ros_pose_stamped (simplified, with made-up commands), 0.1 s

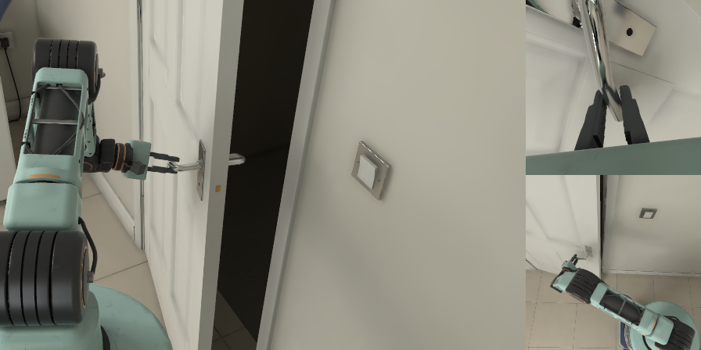R 489 -460 967, -33 -91 -26, -46 40 -79, 17. Camera -581 129 1970, 61 -48 -64, -54 -83 11
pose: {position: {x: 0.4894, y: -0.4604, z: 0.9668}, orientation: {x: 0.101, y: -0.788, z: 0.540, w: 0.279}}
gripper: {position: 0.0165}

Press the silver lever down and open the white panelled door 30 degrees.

pose: {position: {x: 0.5224, y: -0.3952, z: 0.9761}, orientation: {x: -0.010, y: -0.798, z: 0.557, w: 0.228}}
gripper: {position: 0.0000}
